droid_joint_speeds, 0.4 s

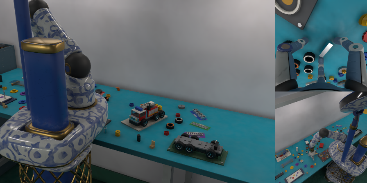R joints -69 47 -19 113 36 25 -67, 311 335 19, 0 0 -100, 0 100 0, 78, tips 0 -47 147, 40 23 146, -41 23 147. Torso joints 587. Base. Camera -1038 -637 757, 88 29 -39, 33 -94 2

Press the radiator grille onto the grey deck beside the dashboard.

[0.02, -0.01, 0.01, 0.03, 0.00, -0.02, -0.02, 0.45, 0.000, 0.000, 0.000, 0.000, 0.000, 0.000, 0.000, 0.000, 0.000, 0.000, 0.000, 0.000, 0.000]
